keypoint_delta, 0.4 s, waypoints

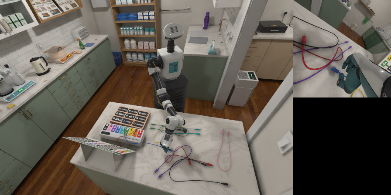R 68 999 505, 0 100 0, -47 0 -88, 6, tips 18 32 106, 18 62 108, 6 44 74, -10 40 66, -21 39 59. Base. Camera 1898, -6 68 73, 100 9 0

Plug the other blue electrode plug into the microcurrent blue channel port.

R500528500502499503497499495t500499500i500500500m500500500r500500500l500500500 B500500500
